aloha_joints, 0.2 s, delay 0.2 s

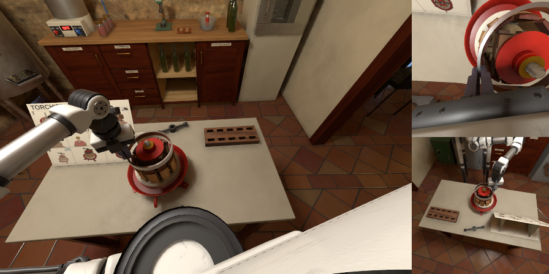R joints -82 100 87 122 79 87 -42, 621 140 220, 0 -1 -100, 4 -100 1, 5. Torso joints 687. Base. Camera 242 -25 693, 60 -21 -77, -33 -95 0
[-1.436, 1.752, 1.512, 2.130, 1.379, 1.520, -0.736, 0.04, 0.687, 0.000, 0.000, 0.000]

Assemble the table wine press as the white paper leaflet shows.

[-1.447, 1.729, 1.531, 2.141, 1.411, 1.487, -0.735, 0.00, 0.687, 0.000, 0.000, 0.000]
